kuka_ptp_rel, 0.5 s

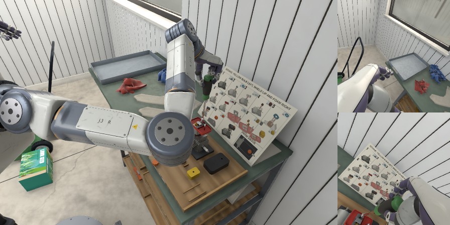R joints -37 85 59 105 54 -91 49, 444 -617 359, -1 -13 -99, 68 -73 8, 28, tips 16 25 124, 24 67 125, 6 69 125, -10 43 56, -22 42 51. L joints 47 71 -15 121 80 -73 85, 517 273 437, 25 -72 -64, -91 -41 11, 96, tips 15 12 123, 21 -106 124, 4 -106 125, -13 -107 122, -28 -104 102. Torso joints 789. Camera -219 -630 739, 75 18 -63, 23 -97 0

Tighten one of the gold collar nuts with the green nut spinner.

R: PTP_REL {A1 1.32, A2 -3.94, A3 4.41, A4 -12.66, A5 28.90, A6 11.32, A7 -54.21}
R: GRIP(39.2)
R: SET_thumb({thumb_x -0.5, thumb_y -4.9, thumb_z 0.2})
R: SET_index({index_x 0.2, index_y 5.9, index_z 0.2})
R: SET_middle({middle_x 0.0, middle_y 4.8, middle_z 0.2})
R: SET_ring({ring_x 0.2, ring_y -3.9, ring_z 6.1})
R: SET_little({little_x 0.4, little_y -3.4, little_z 5.1})
L: PTP_REL {A1 0.04, A2 -0.01, A3 0.01, A4 -0.18, A5 0.10, A6 -0.02, A7 -0.15}
